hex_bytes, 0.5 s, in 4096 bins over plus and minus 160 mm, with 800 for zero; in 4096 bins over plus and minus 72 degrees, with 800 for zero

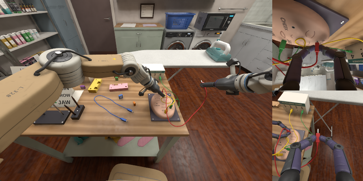R 333 290 346, -8 66 74, 99 0 11, 6, tips 0 -11 146, 0 11 146. L 154 406 405, 61 76 24, -41 3 91, 5, tips 0 10 145, 0 -12 146. Base. Camera 461, 0 69 73, 100 0 0

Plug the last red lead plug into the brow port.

8007FC7FC800800800FFF80080080080080080083E7FA846800800800FFF800800800800800800800800800
